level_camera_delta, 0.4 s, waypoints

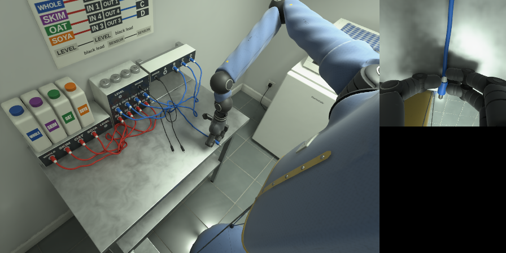R 216 896 641, 4 100 -4, 60 1 80, 6, tips 0 -14 157, 15 14 159, -15 16 160. Base. Camera 898, 8 77 63, 100 -10 0

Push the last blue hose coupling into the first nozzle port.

R490450510490523490494t500509496i500493497m500490496 B500500500
